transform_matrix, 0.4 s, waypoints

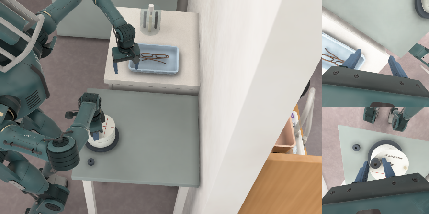R 340 -50 923, 0 1 -100, -46 89 1, 38. L 413 269 968, 1 1 -100, -90 -43 -1, 80. Base. Camera 616 -941 2347, -2 60 -80, 99 12 7
right matrix: -0.889 -0.457 0.003 0.340 -0.457 0.889 0.010 -0.050 -0.007 0.007 -1.000 0.923; gripper: 0.038
left matrix: 0.426 -0.905 0.008 0.413 -0.905 -0.426 0.007 0.269 -0.003 -0.010 -1.000 0.968; gripper: 0.080
base: 0.000 0.000 0.000

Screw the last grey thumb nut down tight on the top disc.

right matrix: -0.444 -0.896 0.006 0.340 -0.896 0.444 0.007 -0.050 -0.008 -0.002 -1.000 0.923; gripper: 0.021
left matrix: 0.426 -0.905 0.007 0.413 -0.905 -0.426 0.007 0.269 -0.003 -0.009 -1.000 0.969
